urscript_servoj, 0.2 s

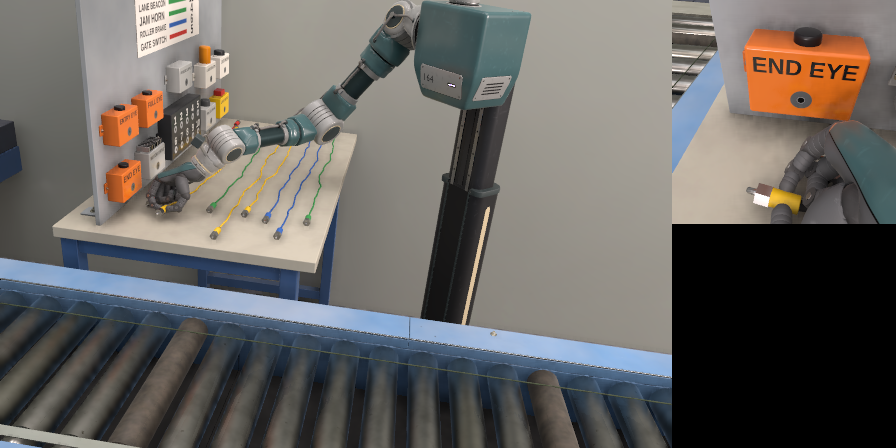R joints 24 26 -21 76 3 -51 87, 678 -264 863, 44 33 -84, 60 -80 -1, 1, tips 17 34 106, 19 57 109, 7 43 65, -10 41 58, -21 40 53. Torso joints 804. Base. Camera 1139 989 1486, -56 -71 -43, -81 58 9
servoj([0.4154, 0.4462, -0.3649, 1.3249, 0.0535, -0.8895, 1.5105])
rq_move(251)
set_thumb([0.017, 0.034, 0.106])
set_index([0.019, 0.057, 0.109])
set_middle([0.007, 0.043, 0.065])
set_ring([-0.010, 0.041, 0.058])
set_little([-0.021, 0.040, 0.053])
set_torso([0.804])
set_base([0.000, 0.000, 0.0000])

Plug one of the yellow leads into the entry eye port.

servoj([0.4011, 0.4205, -0.3358, 1.4633, -0.0428, -1.0735, 1.6350])
rq_move(255)
set_thumb([0.022, 0.063, 0.084])
set_index([0.026, 0.027, 0.081])
set_middle([0.007, 0.044, 0.063])
set_ring([-0.010, 0.041, 0.057])
set_little([-0.021, 0.040, 0.052])
